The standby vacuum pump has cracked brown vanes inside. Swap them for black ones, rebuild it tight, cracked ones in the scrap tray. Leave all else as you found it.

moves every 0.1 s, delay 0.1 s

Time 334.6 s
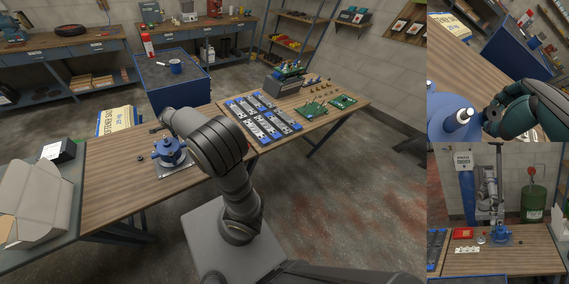C551 R454632369497600499489500599023t512521604i520557605m505556605e502551286

R501500501502572499500
R500500500501573499500
R500500500501574499500
R500500500500574499500t501508498i500497499m500497499
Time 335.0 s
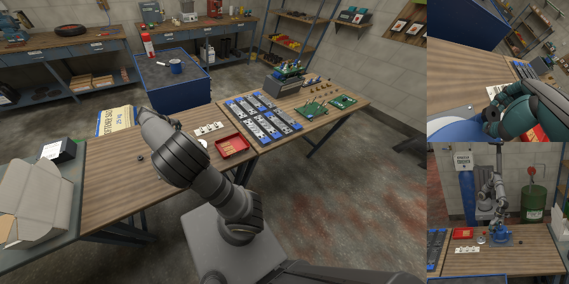C551 R454631369498600502562500579023t512520604i520556605m505555605e485560286

R500500500500573499500t501500500i500501500m500500499
R500500499499559499500t501499500m500501500
R500500499497536500500t501499500i500502500m500501500
R501500499496504501500t501499500i500503500m500501500
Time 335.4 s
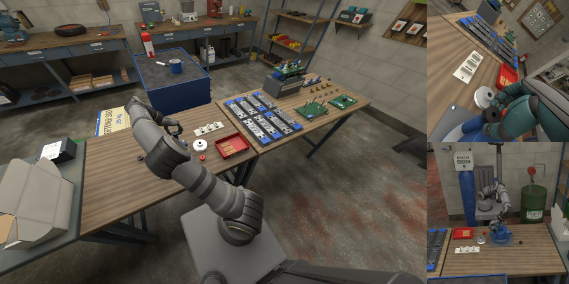C551 R454631369500600503599499511026t511518604i520557605m505557605e474577299

R501500500497472501500t500497500i500503500m500502500
R501499500499447500500t501495500i500506500m500507500
R501499500500433500500t501496500
R501499500500426499500t501498500i500504500
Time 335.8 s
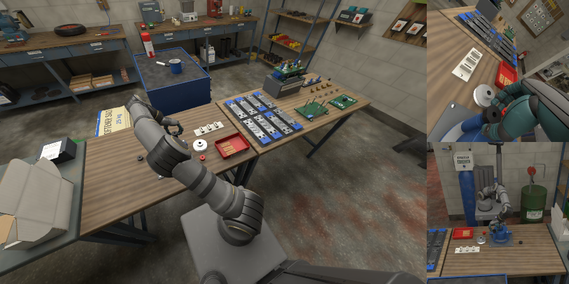C551 R454631369499600500597501525032t512516604i520560605m505560605e475574297

R500500499500424499500
R500501499500423499500
R499501498500423500500
R499500499500428500500
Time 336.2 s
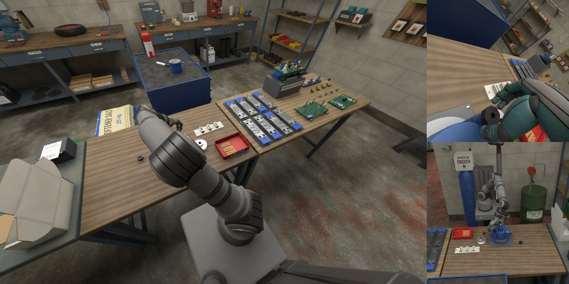C551 R454631369500600499547500588038t513514604i520564605m505565605e488558285

R500500499500437501500
R500499500501444501500
R501498501501449501500
R501497502501452501500
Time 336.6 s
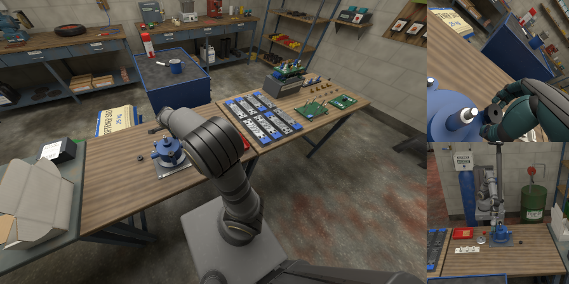C551 R454632368501600498473502596038t513514604i520564605m505565605e504550287

R501497503501454501500
R500497503501453501500
R499498502500446502500
R499498502499438502500t500503500i500498500m500498500
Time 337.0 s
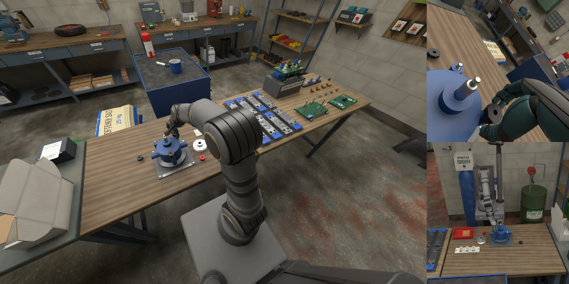C551 R454632368502600500428502570038t513514604i520564605m505565605e512550293

R499498502499431502500t500506500i500495500m500495500
R499498502499430502500
R500499501499446502500t500505500i500495500m501495500
Rt500504500i500495500m501495500
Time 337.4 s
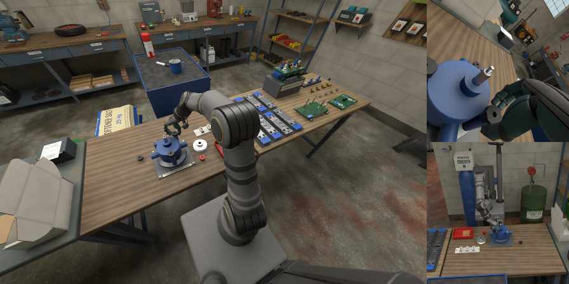C551 R453631368502600500400502505030t513518604i520561605m505561605e513555306

R502500500500487501500t500499500i500495500m500495500
Ri500495500m500495500
Rt499506499i500499500m500498499
R501500501t500514497i499497499m500496498
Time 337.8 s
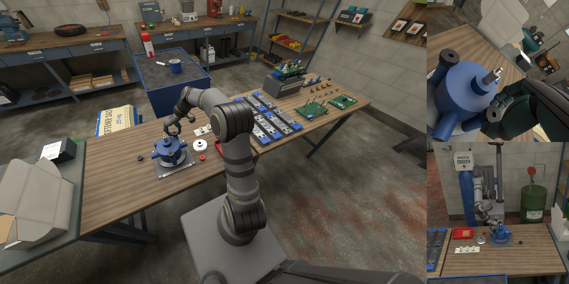C551 R454631368500600500403500477026t513518605i520556606m505557606e513559312

R501500501500511500500t501519495i499494498m500494497
R500501501500533500500t500512497i499495498m500495498
R500502501500555500500
R500502501500569500500t500512497m499494498
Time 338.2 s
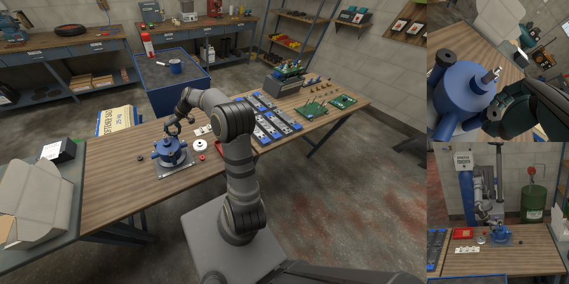C551 R454632368500600500401500489023t514521604i520556605m506557605e513557310

R501501501500570500500t501514497i499495499
R502501501500562501500t501516496i499494499m499493498
R501501501501554501500
R501501501501549501500i499493498m500492497
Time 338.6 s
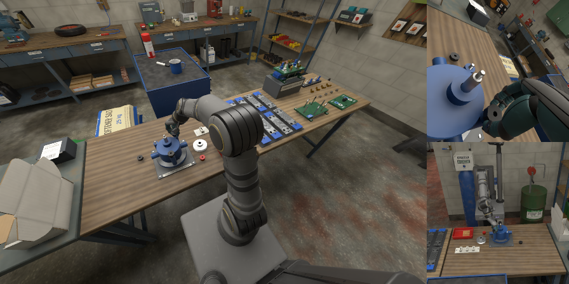C551 R454632369501600499420502559023t513522604i520557605m505557605e513551296

R500501501501548501500t501514496i499492498
R501501501501548500500
R501501501501550500500
R501501502501558499500e456513485
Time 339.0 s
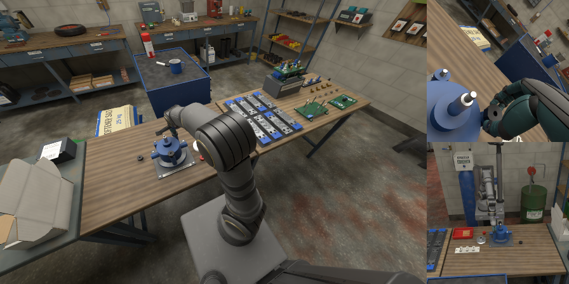C551 R453632368500600499462501593022t512522604i520557605m505558605e506550288

R502500502501566498500
R502500502501573498500
R502500501501576498500
R502500501501577498500
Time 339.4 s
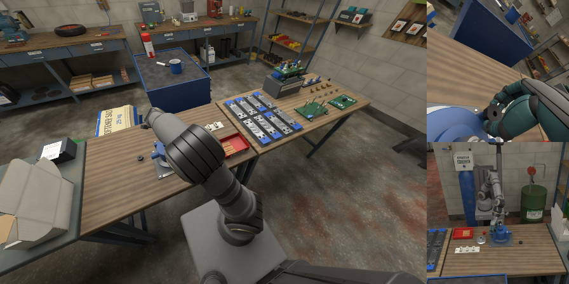C551 R454632369499600499530502595023t513521604i520556605m505557605e492555285

R502500500501577498500t502512497i499495498m500495498
R501500499500576499500t501504500i500499500m500498500
R501500499499572499500t501500500i500501500m500501500
R501499498499550499500t500499500i500502500m500502500
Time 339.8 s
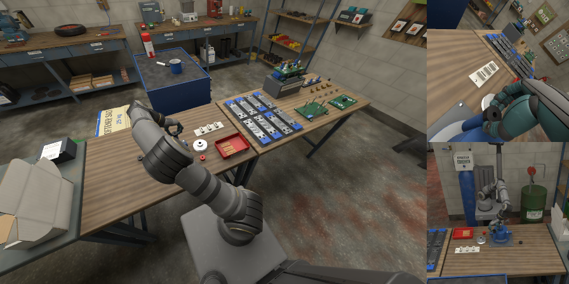C551 R454632369499600501592501540023t512520604i520555605m505557605e477571293

R501500498498522499500t500498500i500503500
R501499498499486499500t500498500i500503500m500502500
R501499499499458500500t500495500i500506500m500505500
R501499500500438500500i500506500m500505500
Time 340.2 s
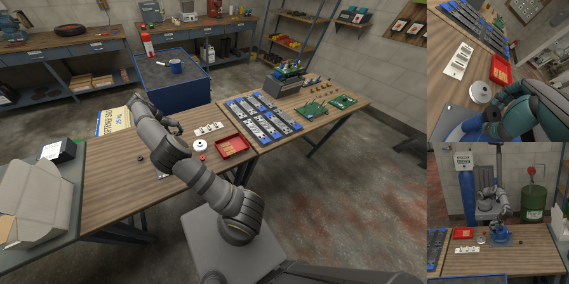C551 R454632369500600500600500504028t512518604i521559605m506559605e474580301

R501499500500428499500
R501500500500423499500
R500500499500421499500
R500501499500421500500
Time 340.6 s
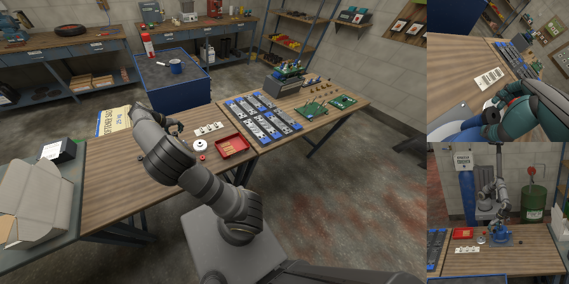C551 R454632369500600500572500570037t512514604i521564605m506564605e481564288

R500501498500423500500
R499500498500432501500
R500499499501441501500
R500498501501449501500
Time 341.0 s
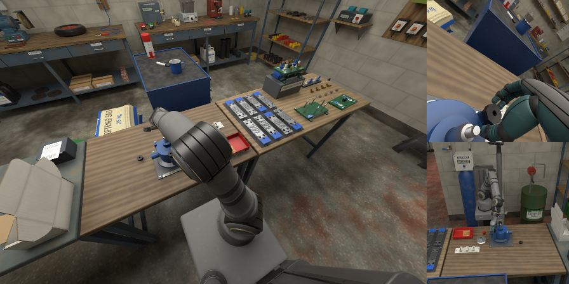C551 R454632368501600498494502600038t512514604i521565605m506564605e499552286

R501498502501452501500
R501498503501454501500
R501498503501454501500
R500497502500449501500
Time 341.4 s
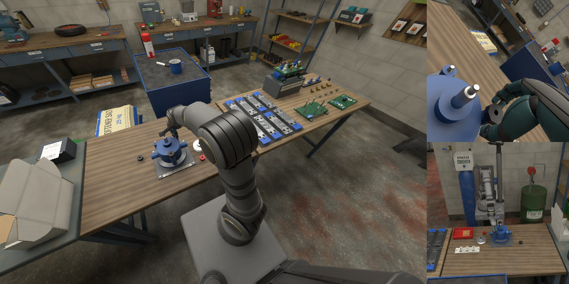C551 R454633368502600499441502581038t512514604i521565605m506564605e509550291

R499498502500439502500
R498498502499430502500t500506500i499496500m500495500
R498498502499425503500
R500498501499434503500t500506500i500496500m500495500
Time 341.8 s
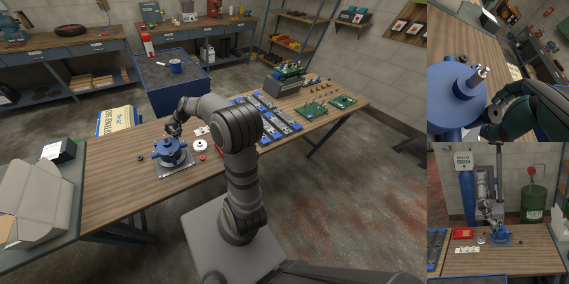C551 R454632368502600500405502530036t512515604i520564605m506564605e514553301

R502499501499456502500t500505500i500496500m500495500
Rt500499500i500496500m500495500
Rt500499500i500496500m500495500
Ri500496500m500500499
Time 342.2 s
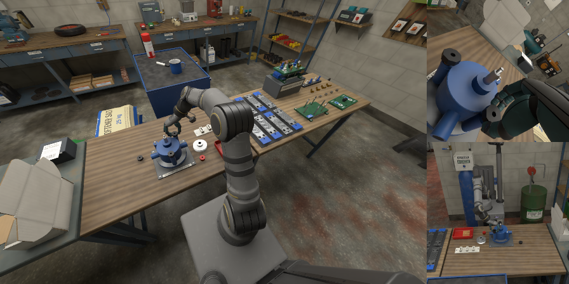C551 R454632368500600500404500473026t513519605i520559605m506558605e513560313

Ri500496500m500501500
R501500500500502500500t500506499i500499500m500497499
R500500500500522500500t501512498i499497499m500493499
R500500501500545500500
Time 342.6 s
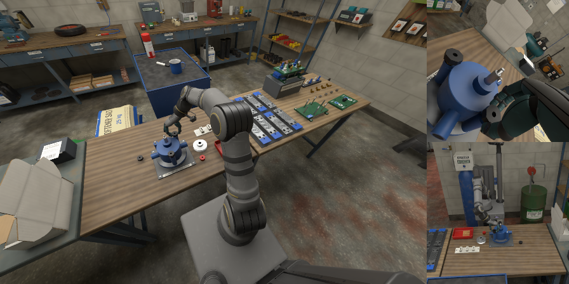C551 R454632369500600500404500472026t513519605i520557605m506558605e513560314

R501500500500564500500t501511498i499495499m499494498
R501500501500572500500t501511497
R502500500500568500500t501512497m499494498
R502500501501559501500t501513496i499495498m500493497
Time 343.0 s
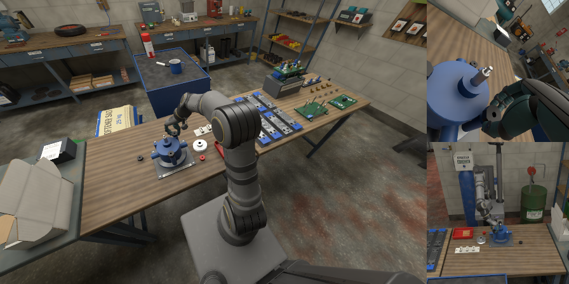C551 R453632369501600499405501530023t513520605i520556605m505556605e514553302

R501500501501551501500t501514496i499493498m500491497
R501500501501547501500
R500500501501546500500
R500500501501546500500
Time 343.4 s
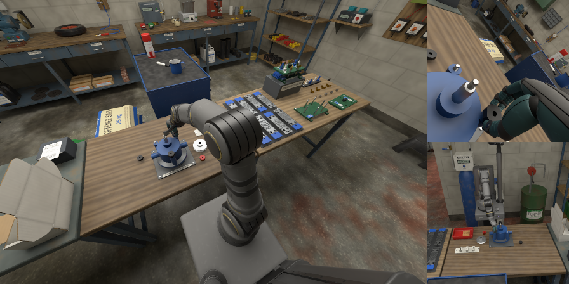C551 R454632369500600499440501580023t513522604i520557605m505557605e510550291

R501499501501550500500
R501499501501559499500e457514485
R501499501501568499500
R501499501501574498500
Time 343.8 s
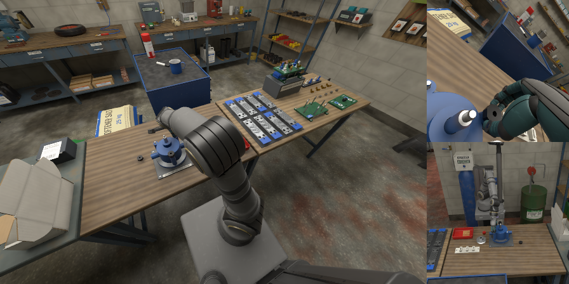C551 R453632369499600498492502600023t513522604i520557605m505557605e501551286

R502499501501577498500
R501499500501578498500
R501499500501578499500t500510498i499496499m500495498
R501500499500578500500t500503500i500499500m500499500
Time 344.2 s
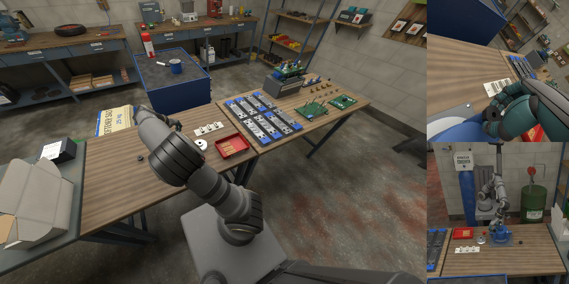C551 R454632369500600500569501572023t513520604i520555605m505556605e483563288

R501500499500569500500t501500500i500501500m500501500
R501500498499545499500t501499500i500502500m500502500
R501500499499515499500t501498500i500503500m500502500
R500500499499482500500t501498500i500503500m500502500
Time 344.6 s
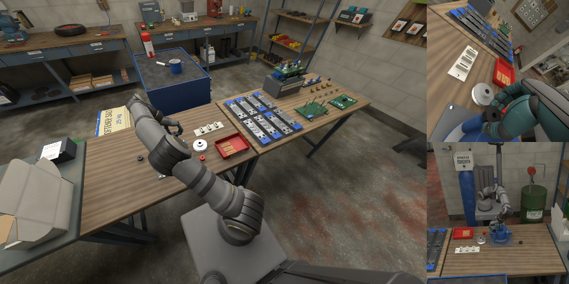C551 R454632369500600501600500504026t512519604i520557605m505558606e474580301

R500500500499457500500t501495500i500507500m500506500
R501499500500441500500t500496500
R501499500500433500500i500504500
R501500500500430500500
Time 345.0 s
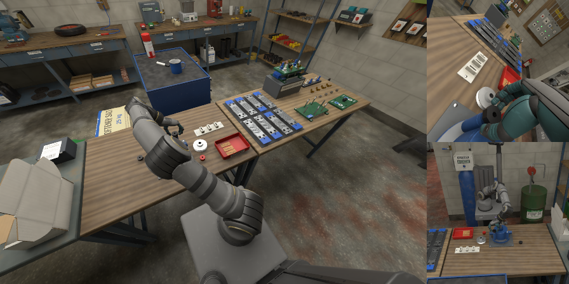C551 R454632369500600500594500535036t513515604i520563605m505563606e476572294

R500500499500429500500
R500501499500429500500
R499500499500430500500
R500500499500433500500
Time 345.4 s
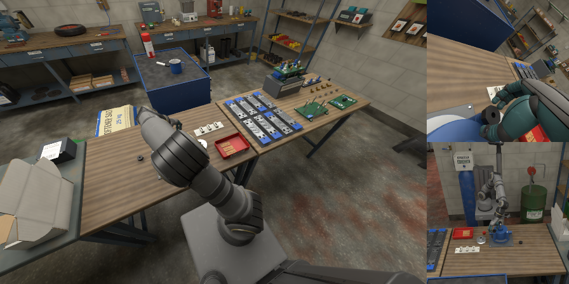C551 R454632369500600499541501591038t513514604i520564605m505564606e489557285

R500500499500437500500
R500499500501443501500
R501498502501448501500
R501497503501452501500
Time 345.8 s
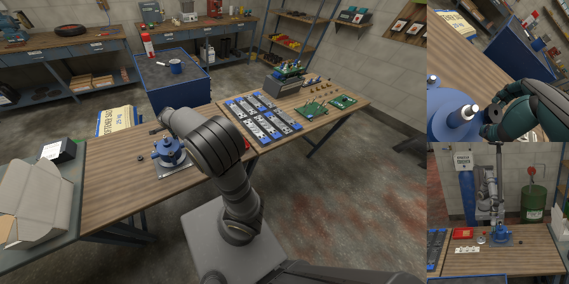C551 R454633368501600498470502595038t513514604i520564605m505564606e504550287

R501497503501452501500
R500497502501450502500
R499498502500446502500
R498498502499440502500
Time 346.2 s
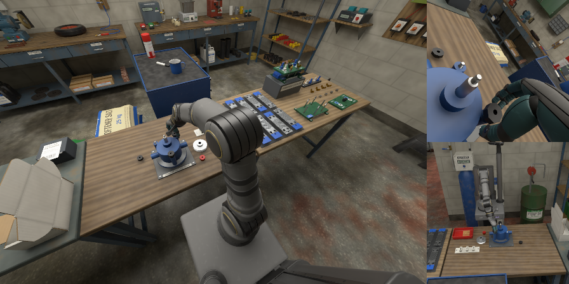C551 R454632368502600500425502566038t513514604i520564605m505564606e512550294

R498498502499434502500t500505500i500497500m500496500
R499498501499430502500t500506500i500495500m500494500
R501499501499434502500t500506500
R502500501499453502500t500505500i500495500m500494499
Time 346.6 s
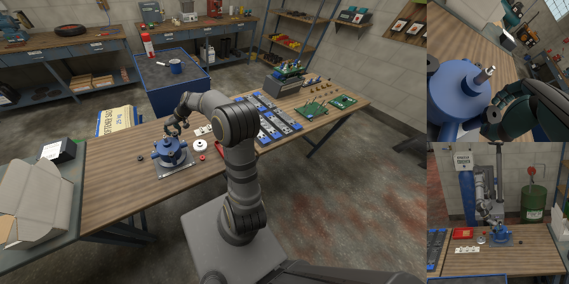C551 R453632368502600500400502501032t513517605i520562605m505561606e514556307

Rt500499500i500495500m500494500
R501500500t499499500i500495500m500494500
Rt499502500i499500500m500499500
Rt500510498i499498499m500498498
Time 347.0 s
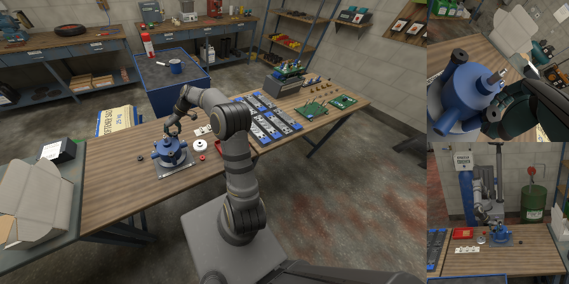C551 R454632369500600500408500461026t513518605i520557605m505556606e513562316

Rt501516496i499496498m500495497
R500500500500514500500t501518495i499493498m500492497
R500500500500535500500m500492497
R500499500500555500500i499493499m500491497
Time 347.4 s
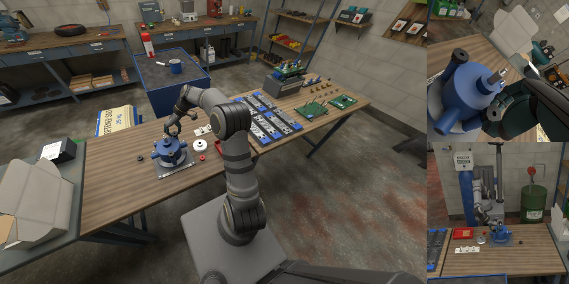C551 R454632368500600500407500464024t513521604i520557605m505557605e513562316

R500499500500565500500t501514496i500494499m499492497
R500499501500566500500t501511497i500496499m499494498
R501500501500563500500t502513497i500495499
R501500501501558500500t502516496m500492497
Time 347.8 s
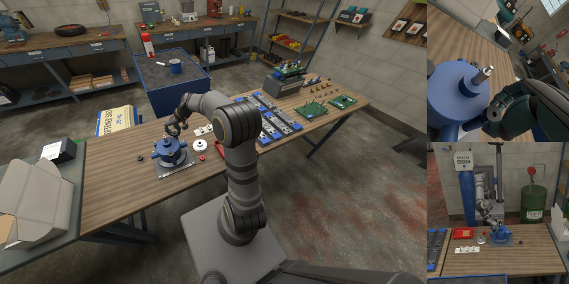C551 R453632369500600499404501527023t513520604i520556605m505556605e514553302

R501500501501553500500t502514497i499495499m500493498
R500500501501549501500t502515496i499493498m500492497
R500500501500547501500m500491497
R500500501500550500500
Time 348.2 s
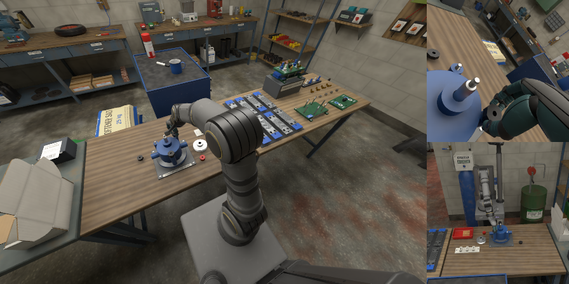C551 R454632369501600499433501574023t513521604i520557605m505557605e511550292

R501500501501554500500t502515496
R501499501502560499500e456513484
R501499501502565498500
R501499501502569498500
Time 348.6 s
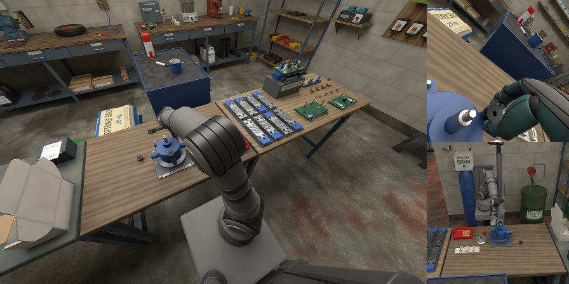C551 R454632369499600498491502600023t513521604i521556605m505557605e501551286

R501499501501571498500
R501499501501572499500
R501499500500571499500
R501499500500571499500t501508498i499497499m500496498
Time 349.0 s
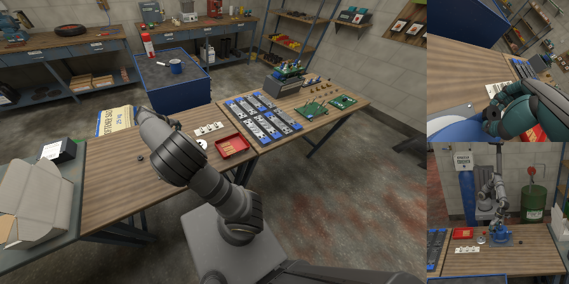C551 R454632369499600500564501577023t513521604i521556605m505556605e484561287

R501500500500571500500t501500500i500501500m500499500
R501500499499558500500t500499500m500501500
Rt500498500i500502500m500501500
R501501499499502499500t500498500i500503500m500502499
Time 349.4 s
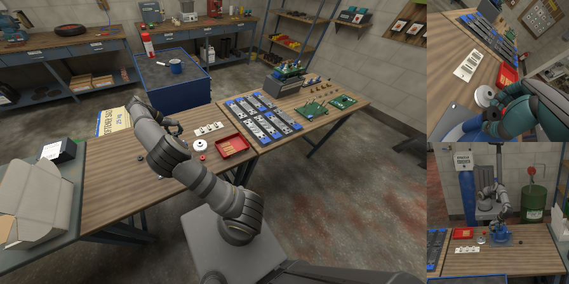C551 R454632369499600501599500510025t513520605i521557605m506558606e475578300

R501500499499471500500t500497500i500503500m500502500
R501499500500447500500t500495500i500506500m500507500
R501499500500433500500m500505500
R501499500500426499500
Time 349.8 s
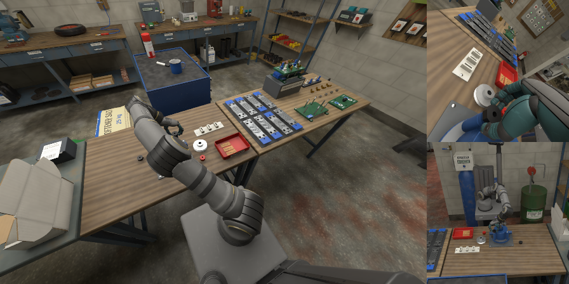C551 R454632369499600500597500525032t513517605i521561605m506561605e475574297

R501500499500423499500t500499500i499502500
R500501499500422499500
R500501498500422500500
R499501499500428500500
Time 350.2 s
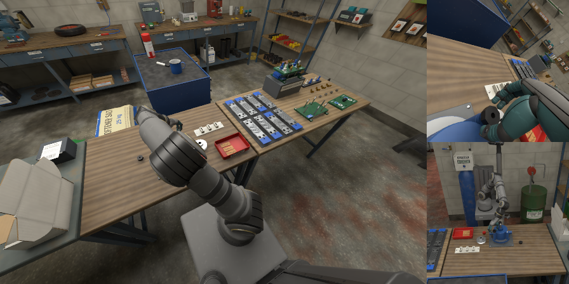C551 R454632369500600499546500589038t513514604i520564605m506565605e488558286

R499500499500437501500
R500498500501445501500
R501497501501450501500
R501497502501453501500
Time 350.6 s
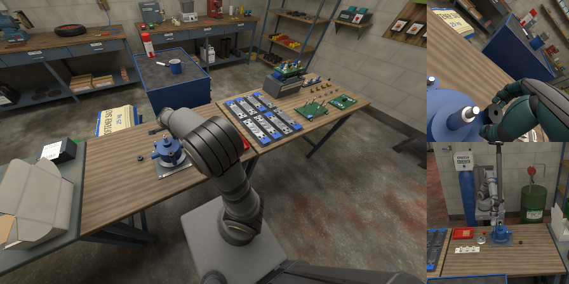C551 R454633368501600498473502596038t513514604i520565605m506565605e504550287

R501498503501454501500
R500498503501452501500
R499498503500445502500
R499498502499437502500t500503500i500499500m500498500
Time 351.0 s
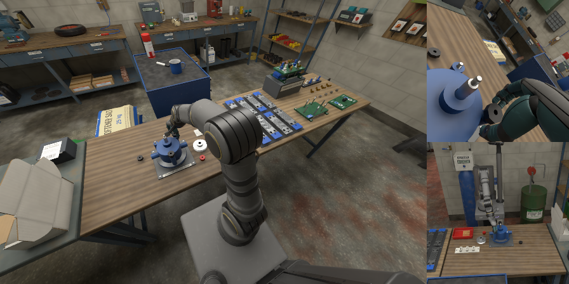C551 R454633368502600500428502569038t513514604i520565605m506565605e512550294

R498497502499430502500t500505500i500496500m500495500
R499497501499428503500t500505500
R501498501499445502500t500505500i500496500m500495500
R502500501499468502500t500504500i500496500m500495500
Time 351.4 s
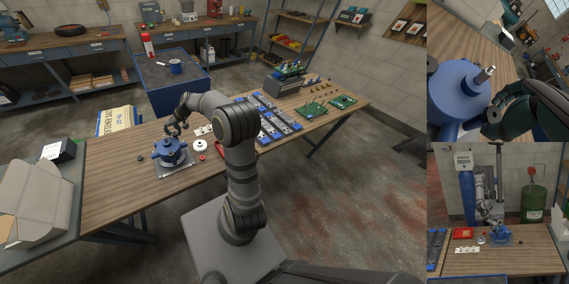C551 R453632368502600501400502503031t513518605i520562605m506561605e514556307

Rt500499500i500496500m500495500
Ri500496500m500497500
Ri500496501m500501500
Ri500498501m500501500
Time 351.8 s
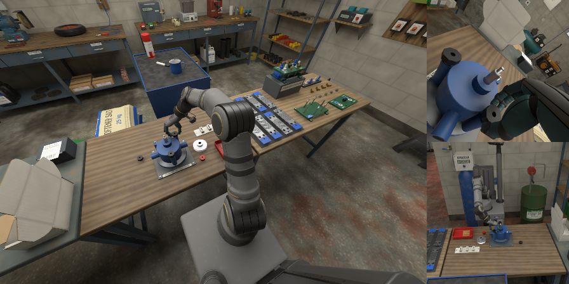C551 R454632369500600500403500475026t513519605i520558605m506557606e514560313

R501500500500511500500t500507499i500499500m500496499
R500500500500533500500t500513498i499496498m499493498
R500499501500555500500t501514497i499495498m499492498
R501499501500569499500t501511498m500494498
